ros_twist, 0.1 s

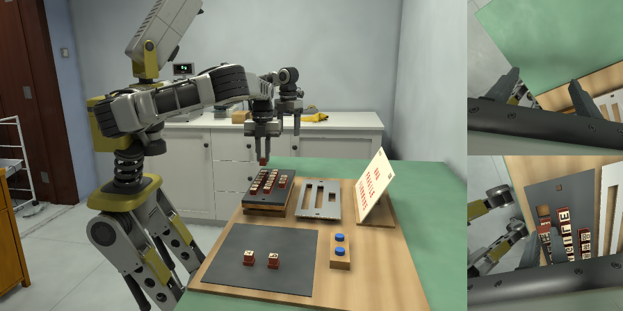R 384 63 123, -1 -1 -100, 100 -8 -1, 16. L 455 324 153, 0 0 -100, 70 -71 0, 80. Base. Camera 505 -1027 448, -19 94 -28, 98 18 -5

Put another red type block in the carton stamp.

right_twist: {linear: {x: 0.003, y: 0.061, z: -0.036}, angular: {x: 0.00, y: 0.00, z: 0.00}}
right_gripper: {position: 0.006}
left_twist: {linear: {x: 0.000, y: 0.000, z: 0.000}, angular: {x: 0.00, y: 0.00, z: 0.00}}
left_gripper: {position: 0.080}
cmd_vel: {linear: {x: 0.000, y: 0.000}, angular: {z: 0.00}}
